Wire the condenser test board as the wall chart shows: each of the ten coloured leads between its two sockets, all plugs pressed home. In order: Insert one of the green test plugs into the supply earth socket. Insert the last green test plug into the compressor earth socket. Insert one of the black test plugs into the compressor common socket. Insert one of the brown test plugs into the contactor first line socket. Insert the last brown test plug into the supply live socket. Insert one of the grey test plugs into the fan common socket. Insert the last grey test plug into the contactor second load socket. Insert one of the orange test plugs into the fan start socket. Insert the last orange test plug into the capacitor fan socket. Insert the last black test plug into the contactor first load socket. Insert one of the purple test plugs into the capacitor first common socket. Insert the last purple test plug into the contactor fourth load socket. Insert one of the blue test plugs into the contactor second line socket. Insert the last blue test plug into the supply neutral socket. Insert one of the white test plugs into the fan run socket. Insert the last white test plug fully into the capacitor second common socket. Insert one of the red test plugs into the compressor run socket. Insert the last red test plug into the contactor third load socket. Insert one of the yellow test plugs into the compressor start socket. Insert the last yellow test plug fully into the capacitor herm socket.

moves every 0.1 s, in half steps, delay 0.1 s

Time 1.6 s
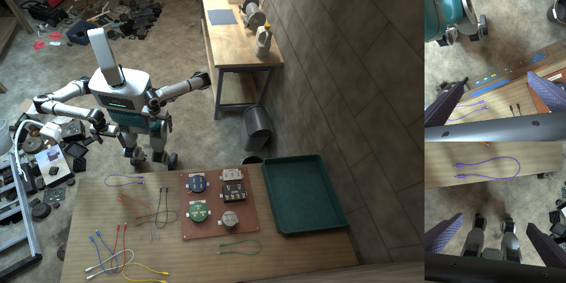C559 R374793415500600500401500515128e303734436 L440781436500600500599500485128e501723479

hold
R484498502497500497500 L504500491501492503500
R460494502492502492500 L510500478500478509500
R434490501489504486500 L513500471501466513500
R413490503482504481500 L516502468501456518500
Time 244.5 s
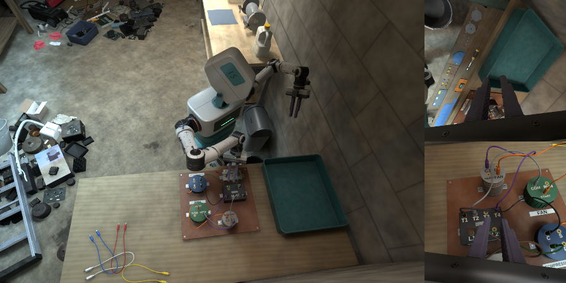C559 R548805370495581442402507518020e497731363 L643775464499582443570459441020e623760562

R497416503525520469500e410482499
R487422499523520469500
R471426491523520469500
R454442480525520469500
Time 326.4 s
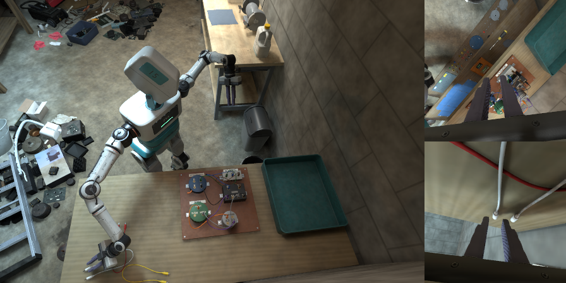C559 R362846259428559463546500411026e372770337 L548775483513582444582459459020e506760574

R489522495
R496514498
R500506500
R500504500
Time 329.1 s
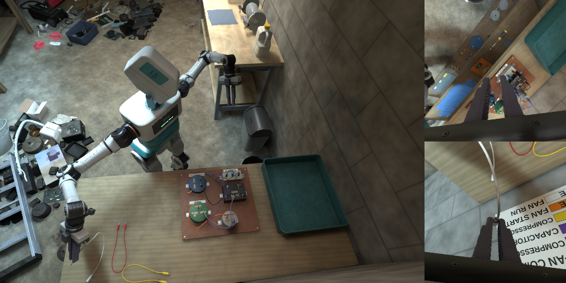C559 R368783266487574434588477457011e338776360 L548775483513582444582459459020e506760574

R514404513474472499500
R514406513470474504500
R514408513469476506500
R515408511468480508500
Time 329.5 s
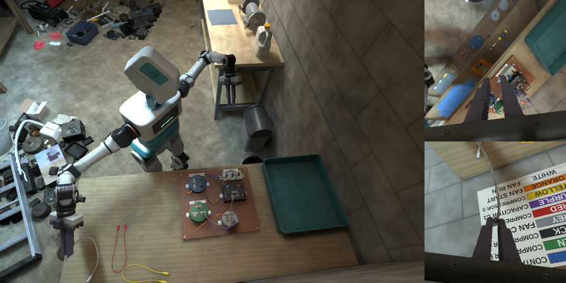C559 R371764269501561421594472479011e337778361 L548775483513582444582459459020e506760574

R515410511466482511500e503508499
R515412511465484515500
R515414511464486517500
R512416512465488519500
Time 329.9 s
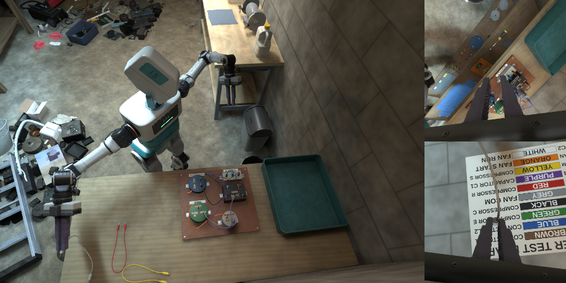C559 R374741272510536407598479502011e336779362 L548775483513582444582459459020e506760574

R512416512465490519500
R511424509468494518500
R512434508473496516500
R508454506482498512500e505500494
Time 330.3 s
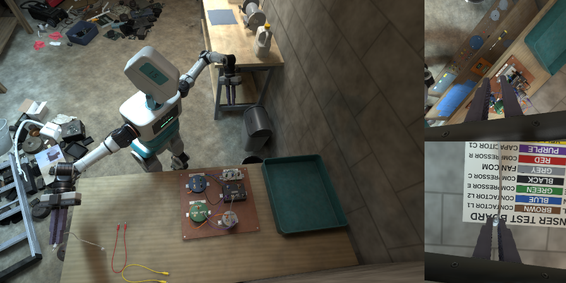C559 R377726274512516402599494511011e336779362 L548775483513582444582459459020e506760574

R503480503
R500496500
hold
hold
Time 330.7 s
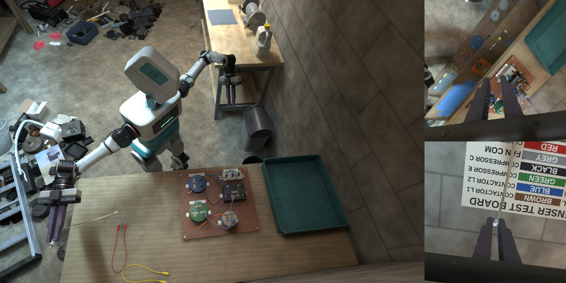C559 R378720275512509401599500512011e337779361 L548775483513582444582459459020e506760574

hold
hold
hold
hold
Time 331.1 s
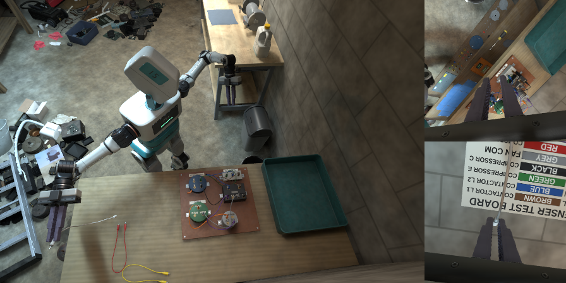C559 R378720275512509401599500512011e337779361 L548775483513582444582459459020e506760574

hold
hold
hold
hold
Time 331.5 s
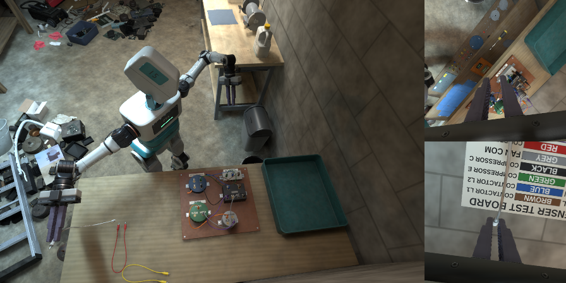C559 R378720275512509401599500512011e337779361 L548775483513582444582459459020e506760574

hold
hold
hold
hold
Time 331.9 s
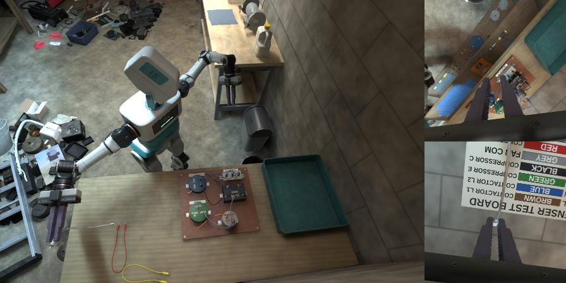C559 R378720275512509401599500512011e337779361 L548775483513582444582459459020e506760574

hold
hold
hold
hold
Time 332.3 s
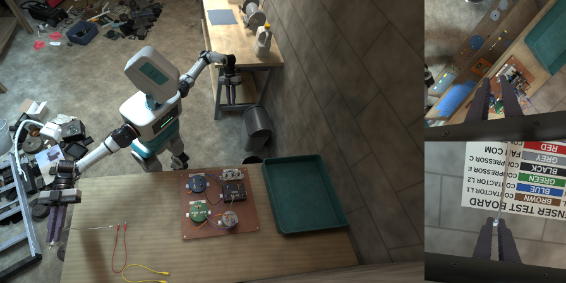C559 R378720275512509401599500512011e337779361 L548775483513582444582459459020e506760574

hold
hold
hold
hold
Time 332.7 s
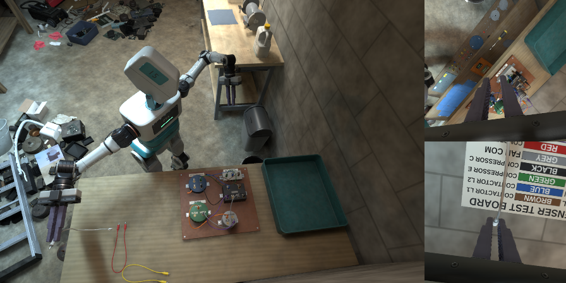C559 R378720275512509401599500512011e337779361 L548775483513582444582459459020e506760574

hold
hold
hold
hold
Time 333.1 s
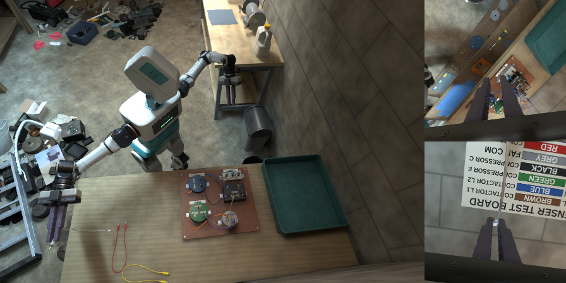C559 R378720275512509401599500512011e337779361 L548775483513582444582459459020e506760574

hold
hold
hold
hold
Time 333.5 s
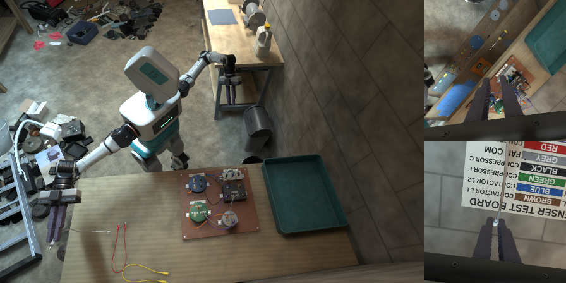C559 R378720275512509401599500512011e337779361 L548775483513582444582459459020e506760574

hold
hold
hold
hold
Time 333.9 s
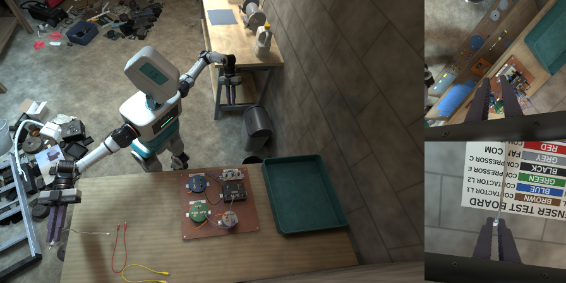C559 R378720275512509401599500512011e337779361 L548775483513582444582459459020e506760574

hold
hold
hold
hold
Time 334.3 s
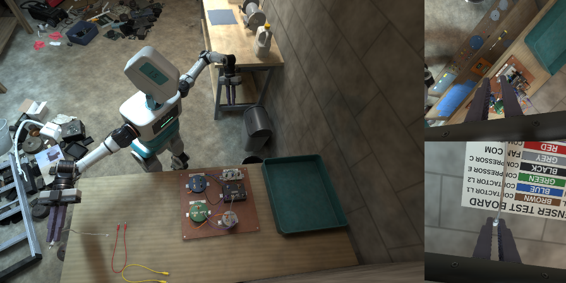C559 R378720275512509401599500512011e337779361 L548775483513582444582459459020e506760574

hold
hold
hold
hold
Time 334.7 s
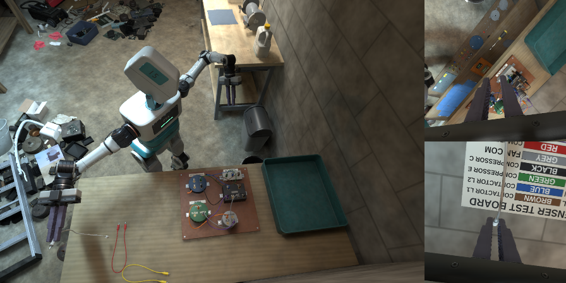C559 R378720275512509401599500512011e337779361 L548775483513582444582459459020e506760574

hold
hold
hold
hold
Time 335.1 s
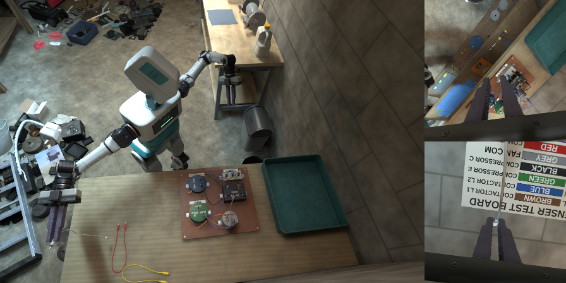C559 R378720275512509401599500512011e337779361 L548775483513582444582459459020e506760574

hold
hold
hold
hold
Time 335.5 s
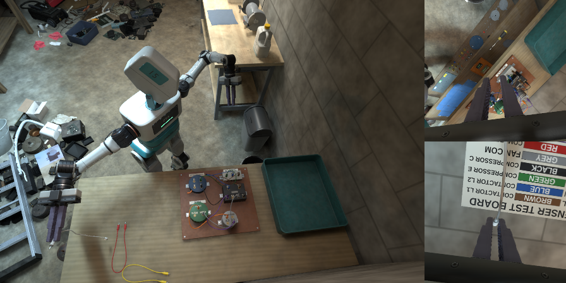C559 R378720275512509401599500512011e337779361 L548775483513582444582459459020e506760574

hold
hold
hold
hold
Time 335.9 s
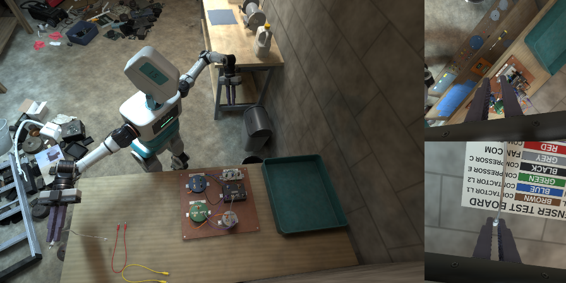C559 R378720275512509401599500512011e337779361 L548775483513582444582459459020e506760574

hold
hold
hold
hold
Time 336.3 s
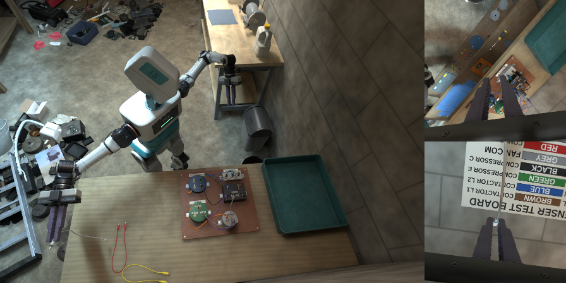C559 R378720275512509401599500512011e337779361 L548775483513582444582459459020e506760574

hold
hold
hold
hold
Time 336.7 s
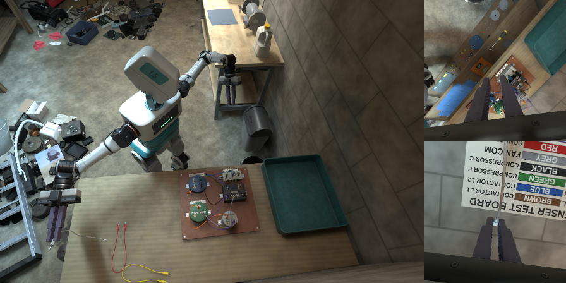C559 R378720275512509401599500512011e337779361 L548775483513582444582459459020e506760574

hold
hold
hold
R528500506504494495500
R558502513509488489500
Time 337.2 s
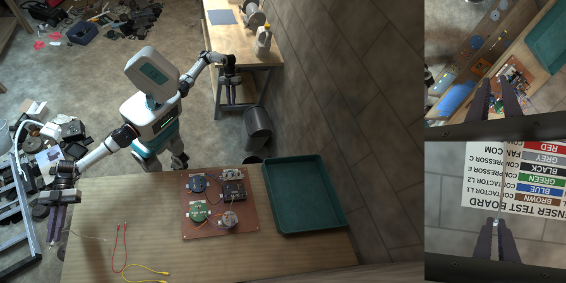C559 R378720275513509401599499513011e337778360 L548775483513582444582459459020e506760574

R582506517516482483500
R598510522522478479500
R602510521528478477500
R602510521529480478500
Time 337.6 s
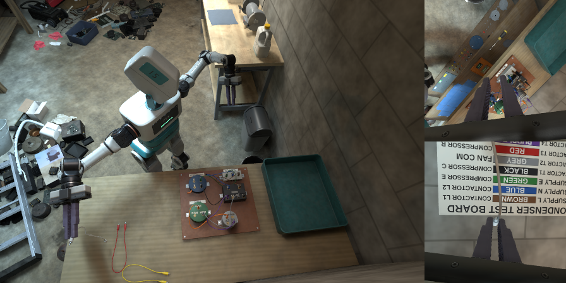C559 R395721278526518405596486524011e340773356 L548775483513582444582459459020e506760574

R604512522532482477500
R601516523534482478500
R596528525535486481500
R591540527538488480500
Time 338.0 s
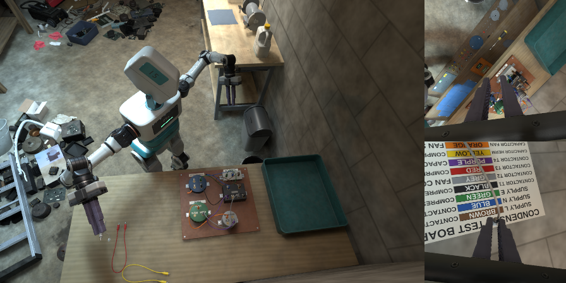C559 R420725284545536419586460530011e350763348 L548775483513582444582459459020e506760574

R577558530539490480500
R563574530539492482500
R552584532540496483500
R546590534544498485500
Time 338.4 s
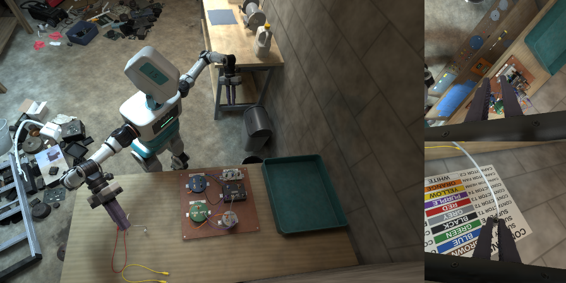C559 R435737290555549433579442522011e352762347 L548775483513582444582459459020e506760574

R546590534546498485500
R545590531545500487500
R545590531546504490500
R546590534548506491500
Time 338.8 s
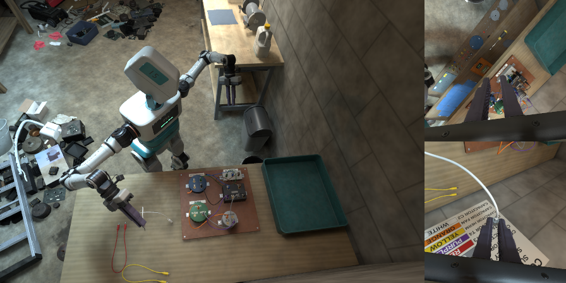C559 R445757297562563452571430500011e350764348 L548775483513582444582459459020e506760574

R546592534547508493500
R546590534546510494500
R548590535548512495500
R551588534549514498500
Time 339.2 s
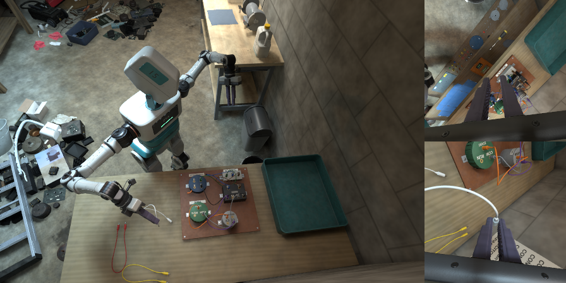C559 R456777305563573473566431469011e352765347 L548775483513582444582459459020e506760574

R554586537548516500500e530492483 Le498500499
R555584538548518501500e532492483
R556580536545520503500e542492479
R559580535546522505500
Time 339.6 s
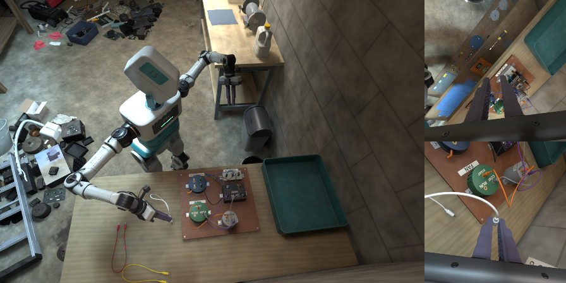C559 R469799314561579497559452435011e361763341 L548775483513582444581459459020e506761574

R568572535545524507500
R574566535544524509500
R576556532540522509500
R572546525535520509500
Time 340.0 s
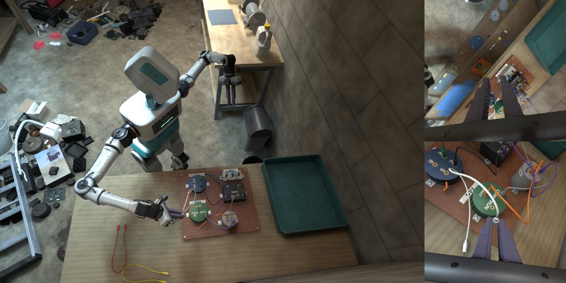C559 R483813321557581513549479415011e373763337 L548775483513582444582459459020e506761574

R554540517524516506500
R533536510514510502500
R515528505
R506520501502502501500
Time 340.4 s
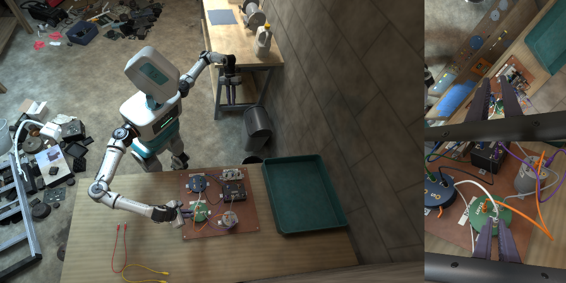C559 R495824325555580523538500408011e387765334 L548775483513582444582459459020e506761574

R502510501
hold
hold
hold
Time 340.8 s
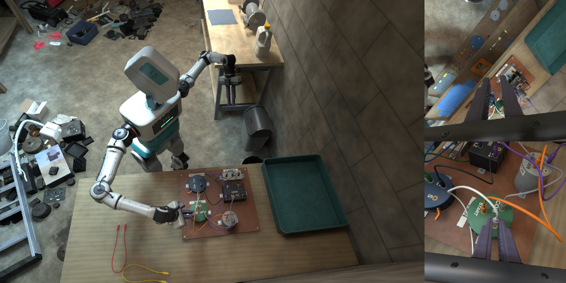C559 R496826326555580523538500407011e388765334 L548775483513582444582459459020e506761574

hold
hold
R497498501
hold
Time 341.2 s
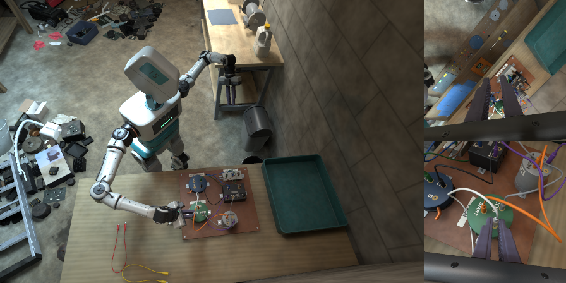C559 R496826326555580523538500407011e388765334 L548775483513582444582459459020e506761574

R500500500
hold
hold
hold
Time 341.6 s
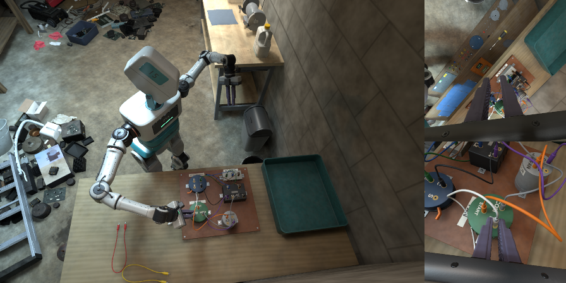C559 R496826326555580523538500407011e387765334 L548775483513582444582459459020e506761574

hold
R501504498
R503508499501500498500
R503510499
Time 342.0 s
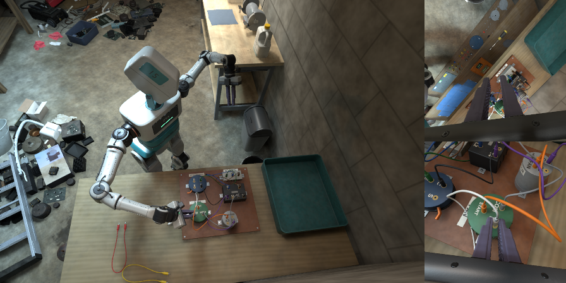C559 R496826325555580523538500407011e388766334 L548775483513582444582459459020e506761574

R501510498
R500510500
R500510500
R500510500
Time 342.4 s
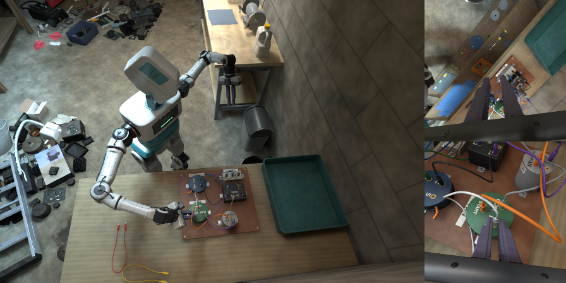C559 R496828325556580523538500407011e388767334 L548775483513582444582459459020e506761574

R500512500
R498516499
R498518499499500502500
R498518499
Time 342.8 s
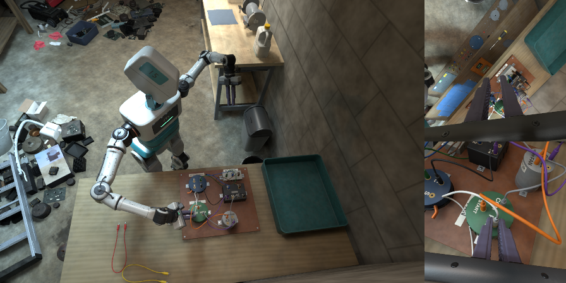C559 R496830325556579523538500407011e388767334 L548775483513582444582459459020e506761574

R496520498
R496524498
R495528498
R495532498
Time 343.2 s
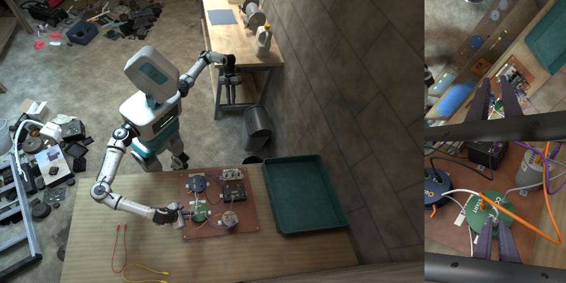C559 R496831325557579523538499407011e387768334 L548775483513582444581459459020e506760574

R495534498
R493532497
R491538496
R491542496
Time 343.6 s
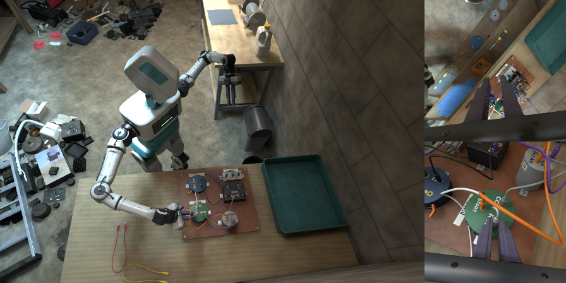C559 R496832325558578523538499407011e387769334 L548775483513582444581459459020e506760574

R488546497
R486550496
R486554496
R502502496502500501500
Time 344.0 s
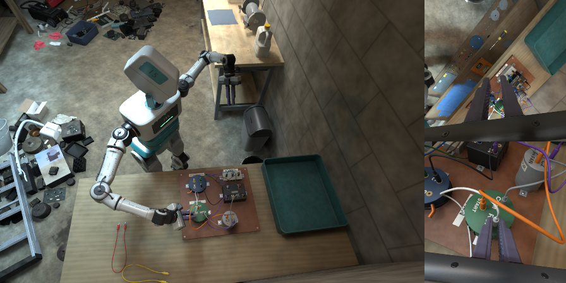C559 R496833325560577523538498407012e386769334 L548775484513582444581459459020e506760574

hold
hold
hold
hold
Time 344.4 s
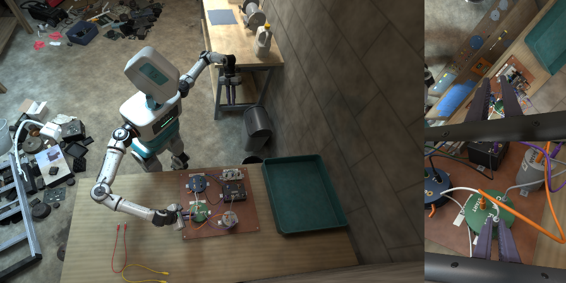C559 R496833325559577524538500408011e387769334 L548775483513582444582459459020e506761574

hold
R502500496498500499510
R502500496498502499509
hold
hold
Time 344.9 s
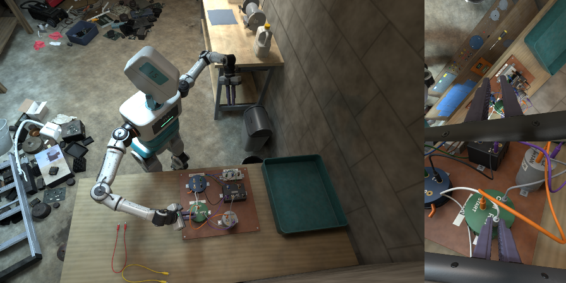C559 R496833325559577524538500408011e387769334 L548775483513582444582459459020e506761574

hold
hold
R490490498
R475470491
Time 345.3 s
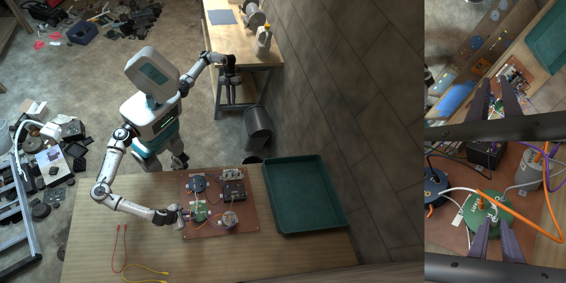C559 R497833325559577523537499407020e386769334 L548775483513582444582459459020e506761574

R459446484
R445428480
R444422479498498504500
R449420482495498511500
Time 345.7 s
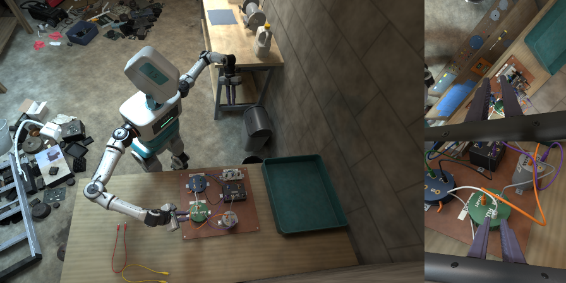C559 R488822321560577523537499407020e379766335 L548775483513582444582459459020e506761574

R462426487491498520500
R478440495488496527500
R487450501485496533500
R487454505485496535500
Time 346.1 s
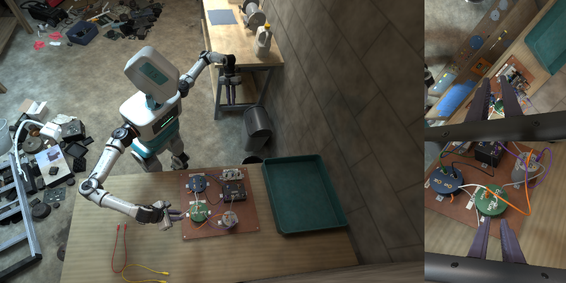C559 R479804319546587517540497408020e381758335 L548775483513582444582459459020e506761574

R481464513485496535500e546454501
R471480520483496534500
R471500522483496534500
R476524520485498533500
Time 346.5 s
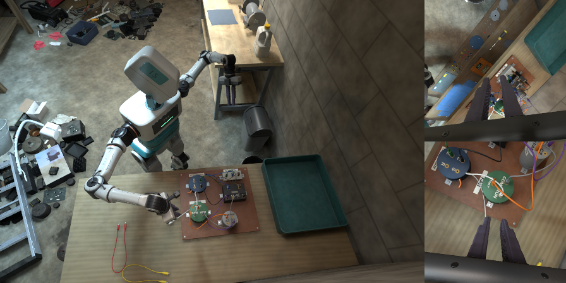C559 R474798322521598506543496410020e390750336 L548775483513582444582459459020e506760574

R485540513485496533500
R492548508485496535500
R496548505484496532500
R499548502484496532500
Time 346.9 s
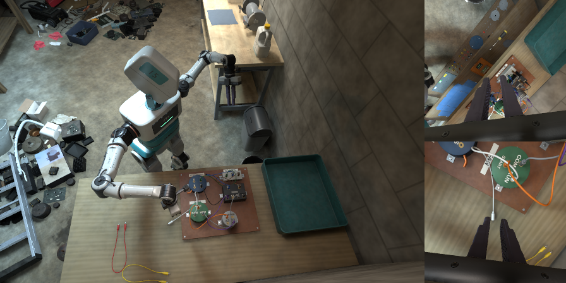C559 R471805324499600496546497411020e398749336 L548775483513582444582459459020e506760574

R497548501484496532500
R500548500484498532500
R500548500484498532500
R500550500484496532500
